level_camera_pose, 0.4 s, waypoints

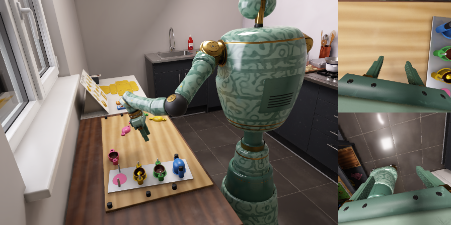R 568 590 1632, 0 100 0, 96 0 27, 110. L -152 597 1072, 32 95 -1, 0 -1 -100, 57. Base. Camera 695, -3 40 91, 100 6 0
R642648658500600500596500527110 L462649518532595499500499400057 B500500500

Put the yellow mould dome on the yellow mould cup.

L466649559518598497486500401068
